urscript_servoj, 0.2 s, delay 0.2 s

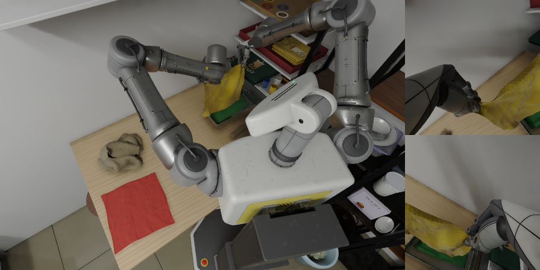R joints 124 40 -135 92 132 -22 25, 728 -118 373, -18 4 -98, 90 40 -15, 0, tips 17 43 135, 26 53 135, 7 53 136, -11 51 131. L joints 103 50 -99 121 63 -81 118, 639 95 372, 0 0 -100, -93 -36 0, 0, tips 17 -42 136, 25 -54 136, 7 -54 137, -11 -51 131. Torso joints 841. Base. Camera -163 246 1087, 55 -10 -83, -16 -99 2
servoj([2.1673, 0.6923, -2.3647, 1.6062, 2.2993, -0.3850, 0.4303]) # right
rq_move(255) # right
set_thumb([0.017, 0.043, 0.135]) # right
set_index([0.026, 0.053, 0.135]) # right
set_middle([0.007, 0.053, 0.136]) # right
set_ring([-0.011, 0.051, 0.131]) # right
servoj([1.7896, 0.8761, -1.7202, 2.1151, 1.1041, -1.4130, 2.0615]) # left
rq_move(255) # left
set_thumb([0.017, -0.042, 0.136]) # left
set_index([0.025, -0.054, 0.136]) # left
set_middle([0.007, -0.054, 0.137]) # left
set_ring([-0.011, -0.051, 0.131]) # left
set_torso([0.841])
set_base([0.000, 0.000, 0.0000])

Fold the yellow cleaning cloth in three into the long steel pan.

servoj([2.0898, 0.7272, -2.2305, 1.5308, 2.2912, -0.5661, 0.4153]) # right
rq_move(254) # right
set_thumb([0.019, 0.062, 0.129]) # right
set_index([0.023, 0.043, 0.132]) # right
set_middle([0.006, 0.046, 0.133]) # right
servoj([1.7877, 0.8756, -1.7214, 2.1155, 1.1016, -1.4125, 2.0627]) # left
set_thumb([0.020, -0.062, 0.128]) # left
set_index([0.022, -0.042, 0.131]) # left
set_middle([0.006, -0.047, 0.133]) # left
set_torso([0.842])
set_base([0.000, 0.000, -0.0004])
